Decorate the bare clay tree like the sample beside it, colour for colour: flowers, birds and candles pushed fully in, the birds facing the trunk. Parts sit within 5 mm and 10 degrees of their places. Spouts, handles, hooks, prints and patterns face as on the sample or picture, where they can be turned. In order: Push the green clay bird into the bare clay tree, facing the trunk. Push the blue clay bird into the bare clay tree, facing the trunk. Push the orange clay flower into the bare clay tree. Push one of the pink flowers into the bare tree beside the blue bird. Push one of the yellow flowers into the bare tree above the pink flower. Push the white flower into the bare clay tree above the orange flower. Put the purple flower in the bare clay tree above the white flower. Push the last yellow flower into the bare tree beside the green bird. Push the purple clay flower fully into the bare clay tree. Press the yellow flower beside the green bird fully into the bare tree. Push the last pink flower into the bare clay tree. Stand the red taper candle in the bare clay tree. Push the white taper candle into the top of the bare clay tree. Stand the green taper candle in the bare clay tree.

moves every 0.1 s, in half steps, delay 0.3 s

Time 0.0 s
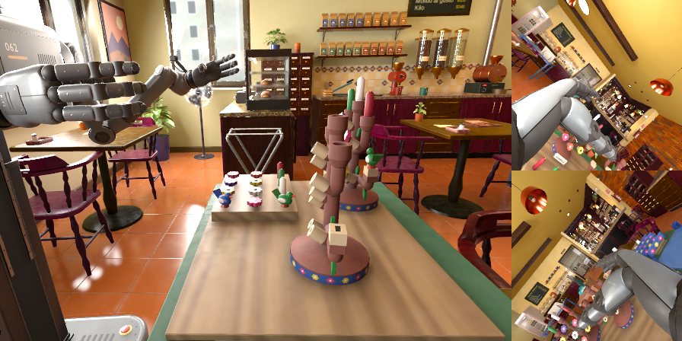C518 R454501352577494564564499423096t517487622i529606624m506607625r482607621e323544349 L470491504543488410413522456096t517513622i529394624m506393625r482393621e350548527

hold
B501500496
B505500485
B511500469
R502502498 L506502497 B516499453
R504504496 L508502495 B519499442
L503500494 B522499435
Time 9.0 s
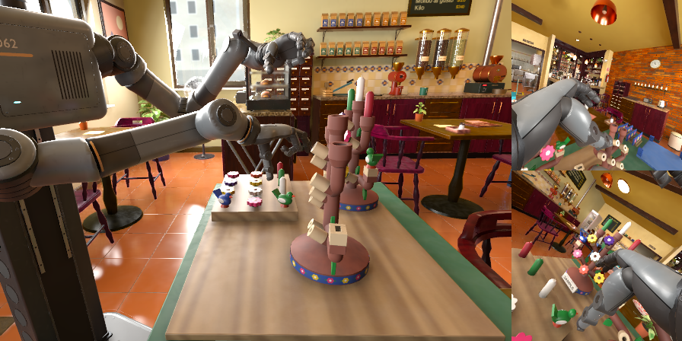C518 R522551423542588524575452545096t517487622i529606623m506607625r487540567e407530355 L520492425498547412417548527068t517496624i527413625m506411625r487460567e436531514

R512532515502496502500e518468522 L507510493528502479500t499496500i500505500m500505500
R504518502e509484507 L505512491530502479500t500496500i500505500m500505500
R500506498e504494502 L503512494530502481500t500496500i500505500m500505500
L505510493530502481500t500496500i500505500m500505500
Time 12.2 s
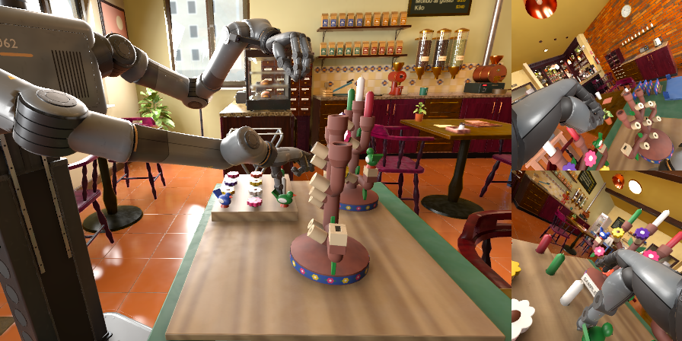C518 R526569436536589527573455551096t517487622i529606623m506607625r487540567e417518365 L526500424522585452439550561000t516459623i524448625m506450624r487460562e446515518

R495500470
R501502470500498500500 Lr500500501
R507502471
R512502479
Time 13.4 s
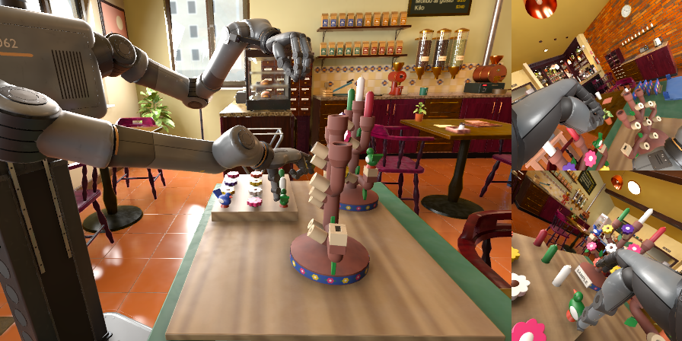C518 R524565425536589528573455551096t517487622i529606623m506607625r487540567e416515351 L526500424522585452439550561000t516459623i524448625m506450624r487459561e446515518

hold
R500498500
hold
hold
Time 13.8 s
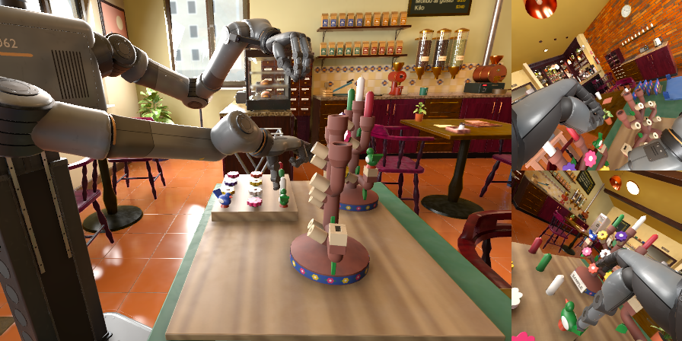C518 R524558425536589527573455551096t517487622i529606623m506607625r487540567e417513349 L526500424522585452439550561000t516459623i524448625m506450624r487459561e446515518

R496504498501508508500t500503501i500498501m500497500
R489508495501518514500t500508502i499492501m500492500
R485508496500524518500t500512502i499489501m500488500
R483508494500526522500t500510501i499488500m500488500
R481506494503528524500t500512500i499489500m500488500
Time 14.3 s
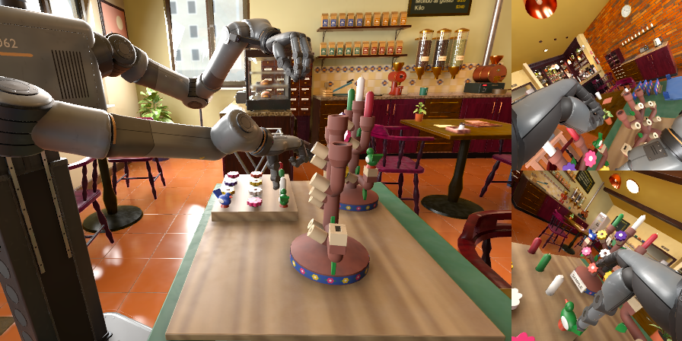C518 R524558425536589527574455550096t517487622i529606623m506607625r487540567e416513349 L526500424522585452439550561000t516459623i524448625m506450624r487459561e446515518

R481506494503530524500t500510500i499488500m500488500e503500506
R488510497501528524500t500510500i499488500m500488500e507494513
R494514501501528524500t500511500i499490500m500489500
R500520500501528524500t500507500i500498500m500497500r500500499
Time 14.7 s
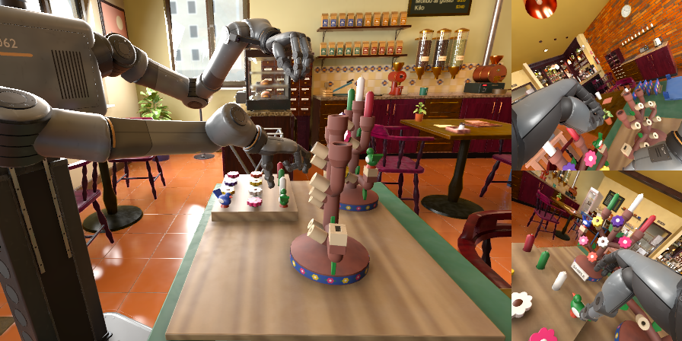C518 R520560423524594522590469532075t517500624i528591625m506593625r487540567e415517350 L526500424522585452439550561000t516459623i524448625m506450624r487459561e446515518

R502520500501528524500t500499500i500499500m500499500r500499500
R502518502500524520500t500501500i500499500m500498500r500499500
R502514502500520516500t500503500i500497500r500500501
R500508500t501518497i499491499m500491498r500501498
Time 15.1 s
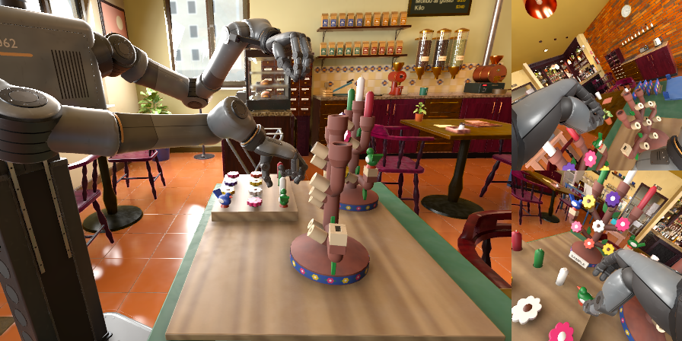C518 R518563423513597519598484514052t517511624i527580625m506580625r487540567e417516355 L526500424522585452439550561000t516459623i524448625m506450624r487459561e446515518

R500504500500504502500t500502500i500499500m500499500r500501500
R500502498t499499500
Rt499493501
hold
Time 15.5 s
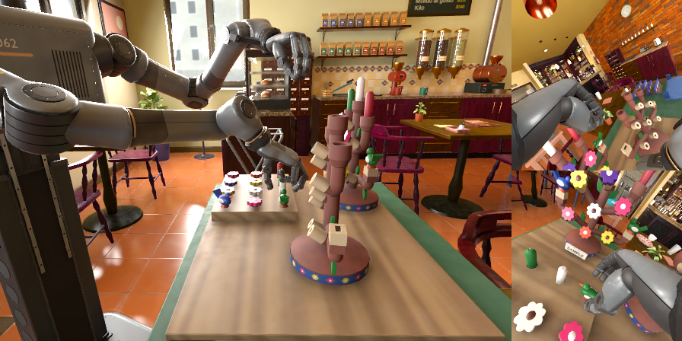C518 R518567423502598518600499497044t517517624i526577625m506577624r487540567e418515361 L526500424522585452439550561000t516459623i524448625m506450624r487459561e446515518

hold
R500512498t500506500i500495500m500495500
R501524494t500507500
R501528494i500495500m500495500
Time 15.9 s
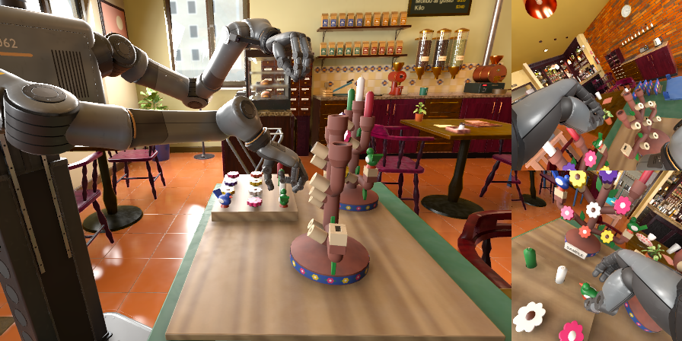C518 R518567423502598519600499496045t517516624i526578625m506577625r487541567e418515361 L526500424522585452439550561000t516459623i524448625m506450624r487459561e446515518

R500526498t500505500i500495500m500495500
R500524500t500505500i500495500m500495500
R500522500i500495500m500495500
Rt500505500i500495500m500495500
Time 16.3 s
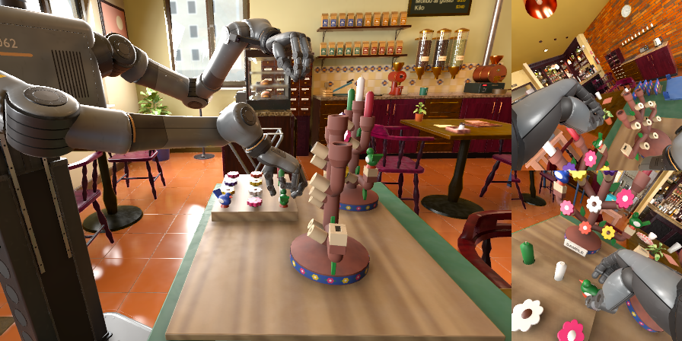C518 R518571422502598518600499496036t517521624i526574625m506573625r487541567e418517362 L526500424522585452439550561000t516459623i524448625m506450624r487459561e446515518

Rt500505500i500495500m500495500
Rt500505500i499495500m500495500
Rt500501500i500499500m500495500
Rm500497500
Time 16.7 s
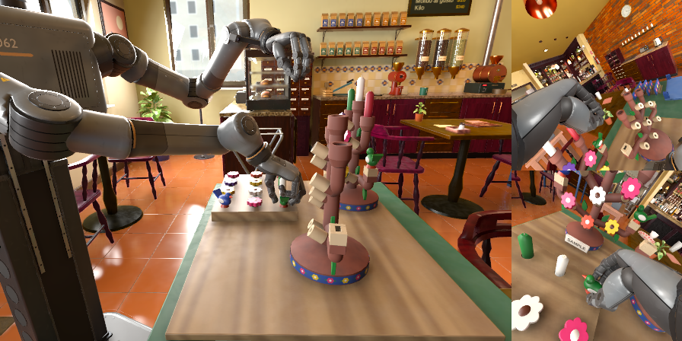C518 R518576422502598518600499496025t517526624i525568625m506567625r487541567e417518364 L526500424522585452439550561000t516459623i524448625m506450624r487459561e446515518

Rt501514496i499493498m500495498r500500499
Rt503527491i499486496m500490495r500500497
Rt504536485i499482494m500486493
Rt504534486m500485493r500500497
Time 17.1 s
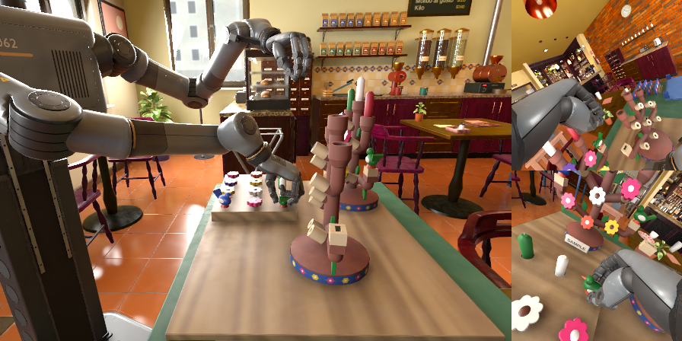C518 R518576422502598519600499496021t517527624i525566625m506563625r487541567e417518364 L526500424522585452439550561000t516459623i524448625m506450624r487459561e446515518

Ri499482494m500485493r500500497
Rt505533486
Rr500500497
hold
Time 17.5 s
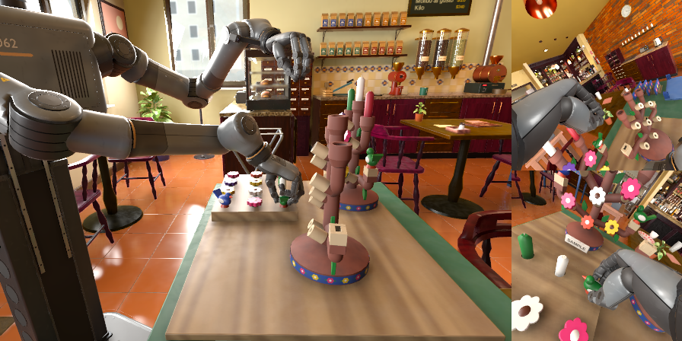C518 R518576422502598519600499496016t516530623i525564625m506562624r487541564e417518364 L526500424522585452439550561000t516459623i524448625m506450624r487459561e446515518

R500492500r500500497
R500482500
R500474500
R498466498r500501498 L500498496
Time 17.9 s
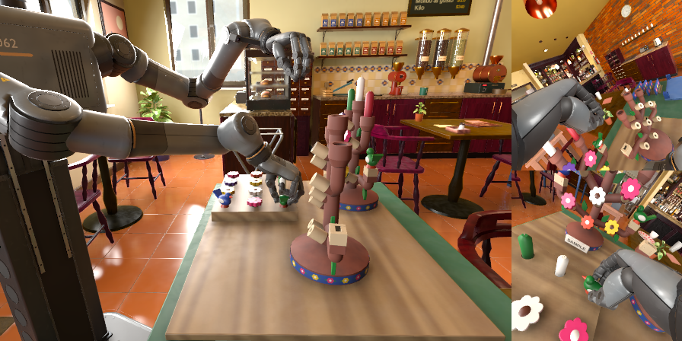C518 R518576422502598519600499496016t516531624i525564625m506562624r487541560e417518364 L526500424522585452439550561000t516459623i524448625m506450624r487459561e446515518

R489452491e505484467 L500496484
R478436482500502500500 L505492469
R469424469r500501499 L510486445
R464414460500504502500 L516482424
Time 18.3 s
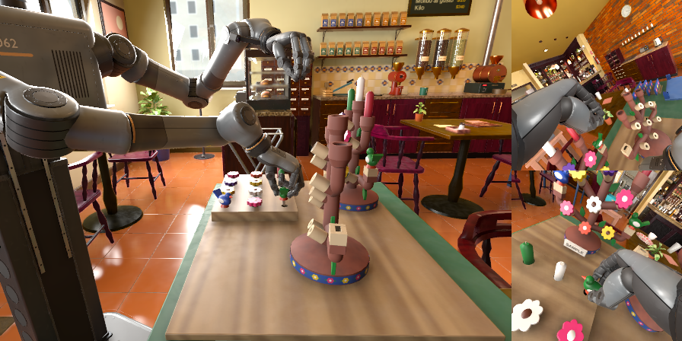C518 R518569422502598518600499496016t516530624i525564625m506562624r487541558e418517362 L527500423522585452439550561000t516459623i524448625m506450624r487459561e446515518

R465410453 L517482412
R465410451500504502500 L518484406
R466414447e486474443 L518488406
R470416443500502502500e486468445 L518494406
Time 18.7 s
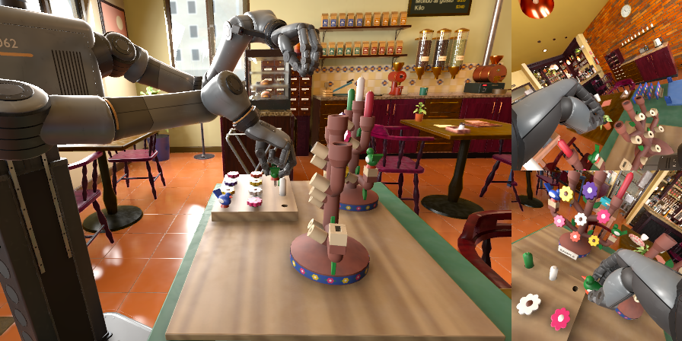C518 R511552415502598518600499494016t516530624i525564625m506562624r486542556e416514349 L530497410522585452439550561000t516459623i524448625m506450624r487459561e453514510

R475416434500504502500 L518504406
R478422430500504502500 L519516410
R486430421500504502500 L516536424
R495438414 L512552442
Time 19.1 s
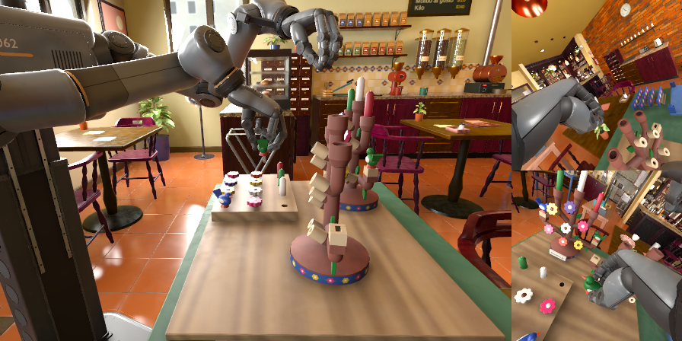C518 R505535404503598518600499492016t516530624i525564625m506562624r486542556e413509337 L534495392522585452439550561000t516459623i524448625m506450624r487459561e463512494

R506452409500504502500 L507550467498500498500
R518466406 L503536488
R530486406498504502500 L502522500
R540506407498504502500 L500510502
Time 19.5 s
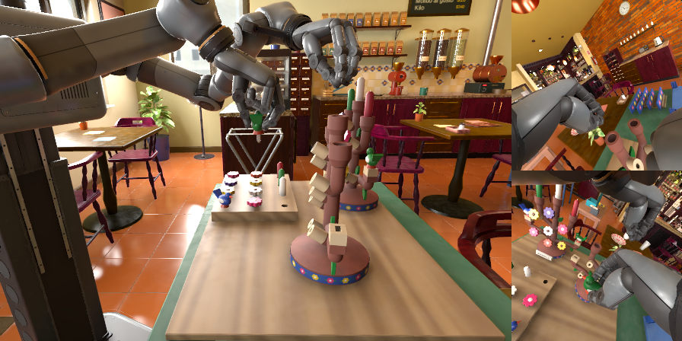C518 R502519384503598519599500489016t516530624i525564625m506562624r486542556e408504327 L537503374522585452439550561000t516459623i524448625m506450624r487459561e466513480

R549526410500504502500e500490496
R553538416500504500500e504494504
R556550426500504500500e514500517
R558558438500504500500e523502528
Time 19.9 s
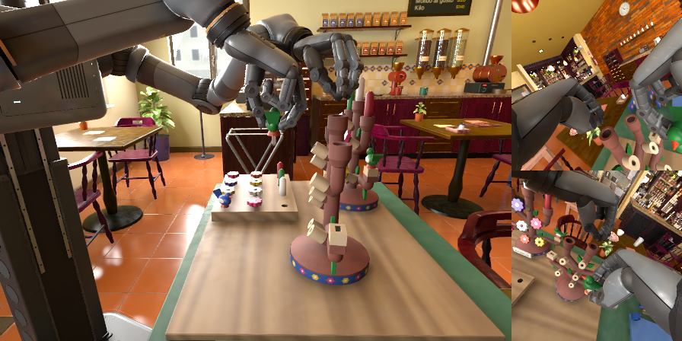C518 R508516366502598518599501486016t516530624i525564625m506562624r486542556e406500323 L538507374522585452439551561000t516459623i524448625m506450624r487459561e465516479

R557564448498504498500e528502533
R552564458498504498500
R539552470
R524538483
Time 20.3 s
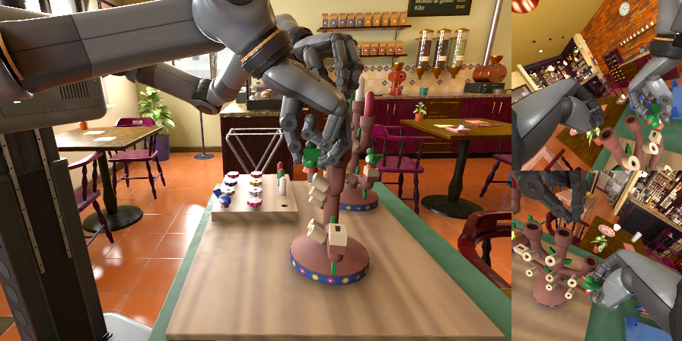C518 R523528348501598519598502483016t516530624i525564625m506562624r486542556e409499326 L538507373522585452439551561000t516459623i524448625m506450624r487459561e465516479

R511520493500502498500t506533485i498482493
R502508500
hold
hold
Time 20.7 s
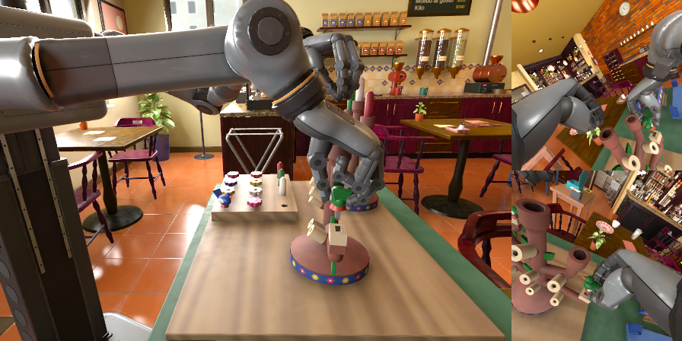C518 R530539342501598518598502482016t516530624i525564625m506562624r486542556e415499334 L538507374522585452439551561000t516459623i524448625m506450624r487459561e465516479

hold
hold
R500506496 L498510502
R499510492502502498500 L498522502502502500500
R499514494 L500524502
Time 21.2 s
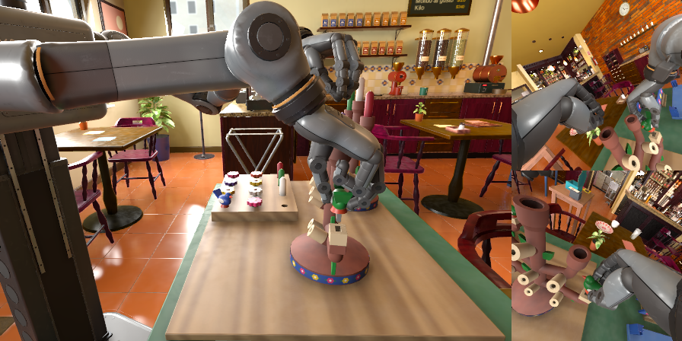C518 R531540342502598518598501481016t517531623i525564625m506562624r486542556e415500334 L538507374522585452439551561000t516459623i524448625m506450624r487459561e465516479

R500514498 L500522502
R500512500 L502524500
R502510500 L504526498502500500500
R504512500 L506528497502500502500
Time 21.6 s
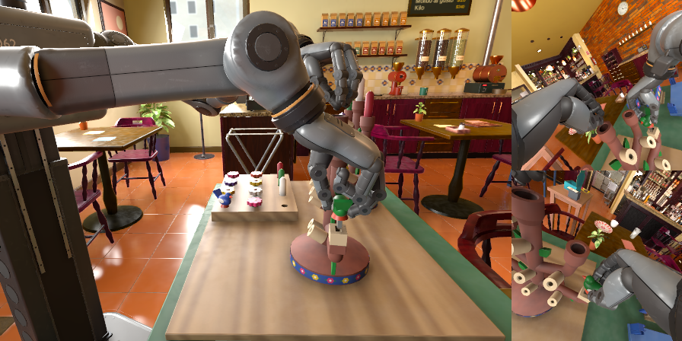C518 R531542341503598519598501480016t517531623i525564625m506562624r486542556e414501334 L538511374522585452440550562000t516459623i524448625m506450624r487459561e464517480

R504514498 L506532497t501496499i499506499m500502500
R506516495 L506534495504498504500
L508534495505498506500
hold
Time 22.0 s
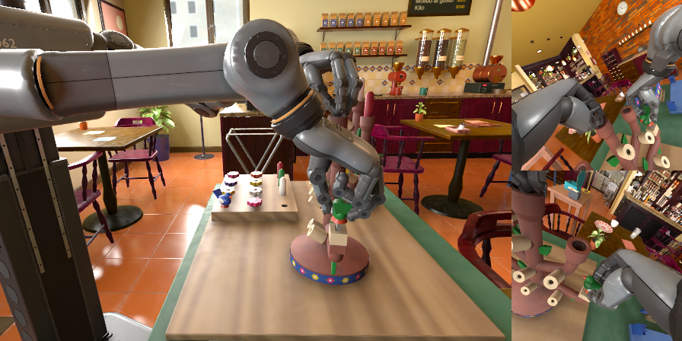C518 R530543341504598519598500480016t517531623i525564625m506562624r486542556e415501335 L538514374523585452440551562000t516459623i524448625m506450623r487459561e463518479

R506512497
hold
R508520495 L508538495
R508528495500500504500 L510540495t501496499i500503499
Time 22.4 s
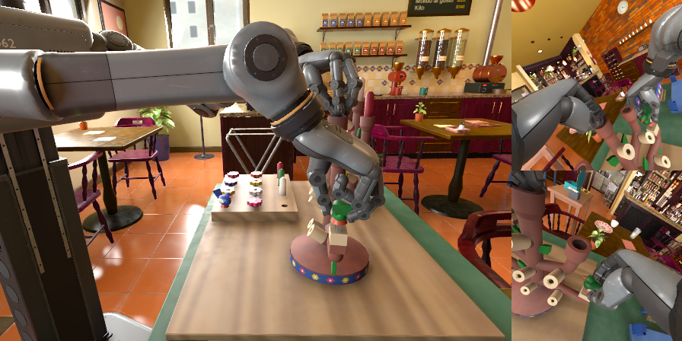C518 R531544341504598519598500480016t517531623i525564625m506562624r486542556e415501336 L538514374523585453440551562000t516460623i524450625m506450623r487459561e463518479

R508532495
R510534495498498504500
R509536493
R507536491500500504500
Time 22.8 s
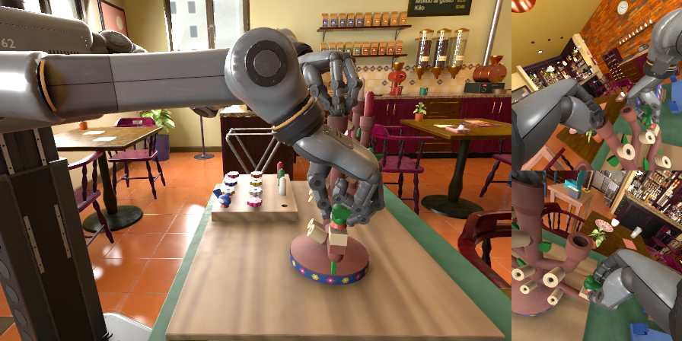C518 R531545341503598519598501480016t517531623i525564625m506562624r486542556e416502336 L538514374524585453440551562000t516460623i524450625m506450623r487459561e463519479

Lt500497499
R507534493
R507526493 Lt501494498i500504498m500505499
R506516495500500502500 Lt501493498r500500501
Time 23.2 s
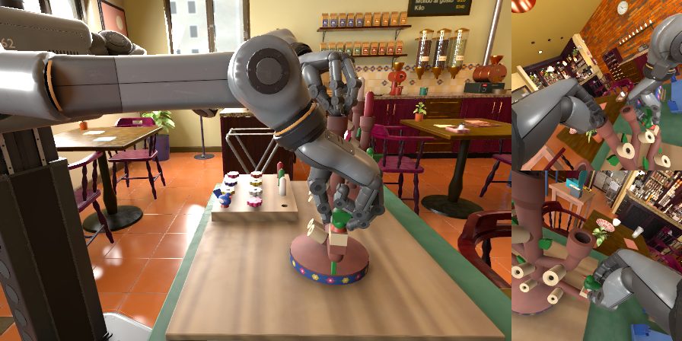C518 R531547341502598519598501481016t517530623i525564624m506561624r486542556e417501339 L538514374524585453440551562000t516460623i524450625m506448624r487459561e463519479

R506514495 Lr500500502
R506514495500500500500 L510540495t502493498i500503499
Lt502492498i500504499
hold
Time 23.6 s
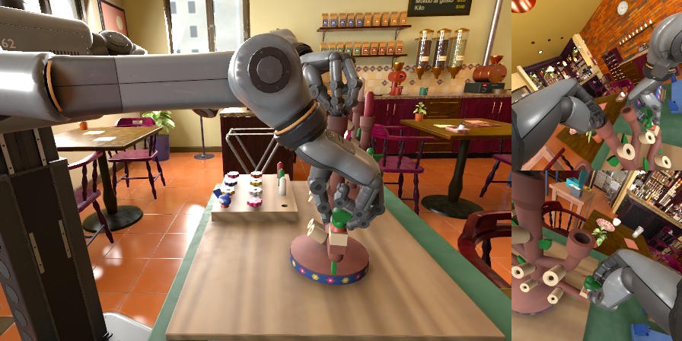C518 R531547341502598519598502481016t517530623i525564624m506561624r486542556e417501338 L538514374524585453440551562000t516460623i524451624m506450623r487459561e463519479

Lt501495499i500502499m500502501
Lt501496499r500500499
Rt503526491i499487496m500489495 L508538497i500503499
R504508498t501509498i500495499m500496499 L506526497503500506500
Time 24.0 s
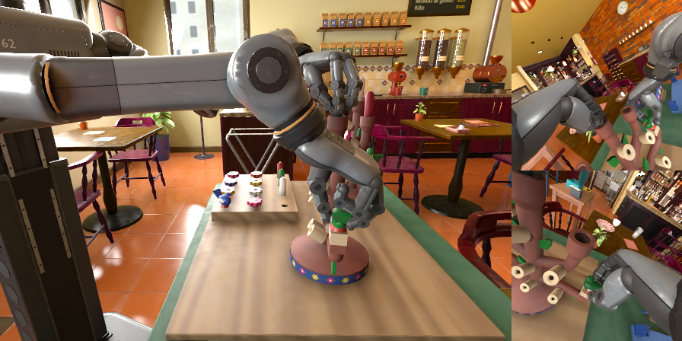C518 R531547341503598519598501482016t517530623i525564624m506561624r486542556e416502338 L538514374524585453440551562000t516460624i524450625m506450623r487459563e463519479

R502504498500500500500t500499500i500501500m500501500 L504512498500500502500r500500499
R502502498t500499500i500501500m500501500 L502492498
R500502500t500499500i500502500m500502500 L500474500500500500500
R498498500t500499500i500502500m500502500 L500460500t501498499i500499500m500499500
